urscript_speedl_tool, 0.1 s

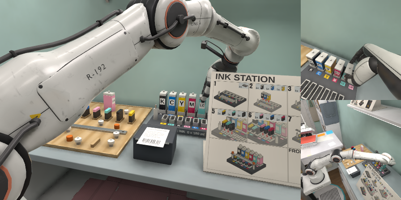R 244 223 847, -31 95 10, 26 -1 97, 31, tips 20 30 177, 21 102 178, 9 64 89, -14 61 79, -31 60 72. Base. Camera 347, 1 28 96, 100 -2 0

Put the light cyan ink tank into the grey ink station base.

speedl(in_tool([0.135, -0.005, -0.061, 0.15, -0.10, -0.34]), a=5)
rq_move(177)
set_thumb([0.005, -0.036, 0.000])
set_index([0.000, 0.039, 0.000])
set_middle([0.000, -0.010, 0.050])
set_ring([0.001, -0.012, 0.028])
set_little([-0.003, -0.010, 0.019])
set_base([0.000, 0.000, 0.00])
